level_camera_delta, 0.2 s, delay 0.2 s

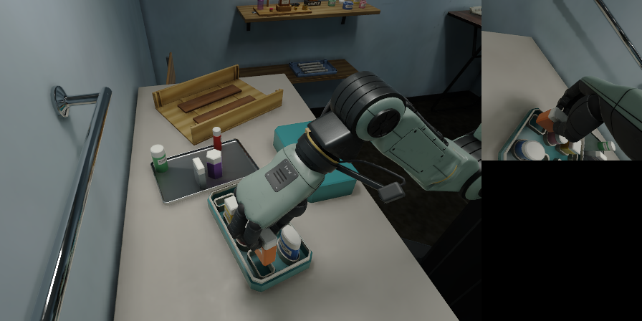R 40 427 284, -8 98 16, -90 0 -45, 19, tips 18 35 148, 30 73 150, 8 74 150, -13 52 67. Base. Camera 553, 0 67 74, 100 0 0

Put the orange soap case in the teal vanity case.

R500519500499500500485t502525492i498488495m499489495r500500500 B500500500
